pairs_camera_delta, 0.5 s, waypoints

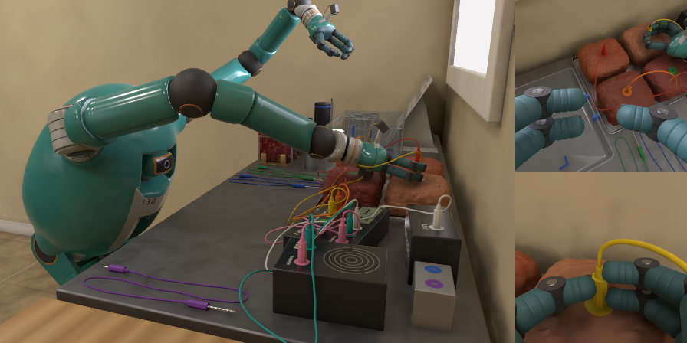R 362 -2 939, 96 26 0, -6 24 -97, 4, tips 0 -12 130, 12 8 130, -12 10 131. L 244 -331 1218, 50 78 -37, -75 18 -64, 22, tips 0 20 130, 12 -19 131, -12 -20 131. Base. Camera 346, -1 -97 -26

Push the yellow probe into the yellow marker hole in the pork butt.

R: position x=+1 y=+1 z=-1 rotation rx=-0.1 ry=+0.3 rz=-0.2 grip=+8 thumb thumb_x=+0 thumb_y=-7 thumb_z=+0 index index_x=+0 index_y=+9 index_z=+0 middle middle_x=+0 middle_y=+6 middle_z=-1 | L: position x=+1 y=+0 z=-1 grip=-1 thumb thumb_x=+0 thumb_y=+1 thumb_z=+0 index index_x=+0 index_y=-1 index_z=+0 middle middle_x=+0 middle_y=+0 middle_z=-1 | base forward=+0 left=+0 turn_left=+0.0
